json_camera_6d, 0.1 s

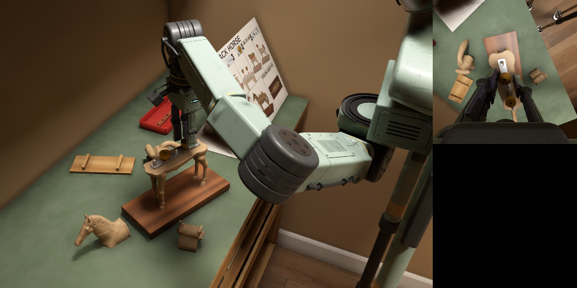R -71 -17 1016, -2 80 60, 52 53 -68, 32. Base. Camera 792, 2 -80 -60
{"arm": {"position": [-0.071, -0.017, 1.016], "rotation": [0.857, -0.298, 0.421, 0.515, 0.526, -0.677], "gripper": 0.032}, "base": [0.000, 0.000, 0.000]}

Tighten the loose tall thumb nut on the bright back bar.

{"arm": {"position": [-0.070, -0.017, 1.016], "rotation": [0.492, -0.515, 0.702, 0.870, 0.311, -0.382], "gripper": 0.032}, "base": [0.000, 0.000, 0.000]}
